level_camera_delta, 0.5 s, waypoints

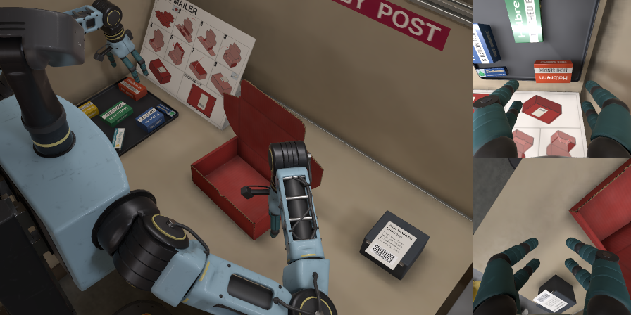R 99 953 631, 0 100 0, -2 0 100, 40, tips 18 -28 131, 19 28 131, -19 28 131, -19 -28 131. L -344 1011 1256, 11 99 13, -74 0 67, 98, tips 18 57 131, 19 -57 131, -19 -57 131, -19 57 131. Base. Camera 1919, 0 76 65, 100 0 0

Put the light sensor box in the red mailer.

R500500500t500499500i500500500m500500500r500500500 L499583500500500500499t500500500i500500500m500499500r500500500 B500500500
